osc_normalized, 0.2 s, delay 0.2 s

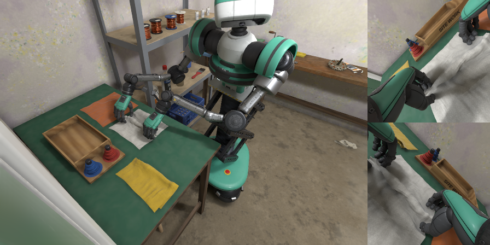R 544 -311 795, 1 -1 -100, 94 35 0, 43, tips 15 17 125, 21 75 126, 4 75 125, -13 76 122, -28 77 109. L 509 -116 795, 2 0 -100, -100 1 -2, 19, tips 15 -31 124, 21 -64 125, 4 -67 125, -12 -63 122, -28 -65 110. Base. Camera 824 493 1488, -48 -55 -68, -74 67 -1

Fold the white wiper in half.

[0.000, 0.000, 0.000, 0.000, 0.000, 0.000, 0.13, -0.001, 0.007, 0.000, 0.000, 0.000, 0.000, 0.000, 0.000, 0.000, 0.000, 0.000, 0.000, 0.000, 0.000, 0.000, 0.000, 0.000, 0.000, 0.000, 0.000, 0.000, 0.20, -0.003, 0.018, 0.000, 0.000, 0.000, 0.000, 0.000, -0.009, -0.001, 0.000, 0.000, 0.000, 0.004, -0.009, 0.000, 0.000, 0.000, 0.000]
